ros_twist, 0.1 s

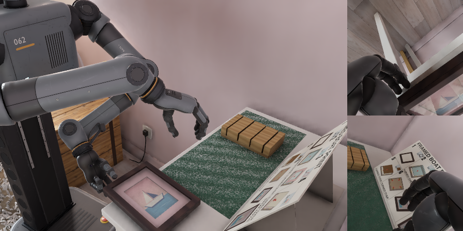R 626 9 235, 14 10 -98, 83 53 18, 40, tips 16 18 124, 26 75 125, 6 75 125, -15 76 121. L 439 -80 22, 97 -24 4, -4 3 100, 45, tips 17 -16 124, 26 -77 125, 6 -78 124, -13 -40 67. Base. Camera 907 -543 666, -42 73 -53, 86 51 2

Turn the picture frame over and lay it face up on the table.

right_twist: {linear: {x: 0.000, y: 0.000, z: 0.000}, angular: {x: 0.00, y: 0.00, z: 0.00}}
right_gripper: {position: 0.040}
right_thumb: {thumb_x: 0.000, thumb_y: 0.000, thumb_z: 0.000}
right_index: {index_x: 0.000, index_y: 0.000, index_z: 0.000}
right_middle: {middle_x: 0.000, middle_y: 0.000, middle_z: 0.000}
right_ring: {ring_x: 0.000, ring_y: 0.000, ring_z: 0.000}
left_twist: {linear: {x: -0.093, y: 0.055, z: 0.026}, angular: {x: 0.00, y: 0.00, z: 0.00}}
left_gripper: {position: 0.046}
left_thumb: {thumb_x: 0.000, thumb_y: 0.000, thumb_z: 0.000}
left_index: {index_x: 0.000, index_y: 0.000, index_z: 0.000}
left_middle: {middle_x: 0.000, middle_y: 0.000, middle_z: 0.000}
left_ring: {ring_x: 0.000, ring_y: 0.000, ring_z: 0.000}
cmd_vel: {linear: {x: 0.000, y: 0.000}, angular: {z: 0.00}}
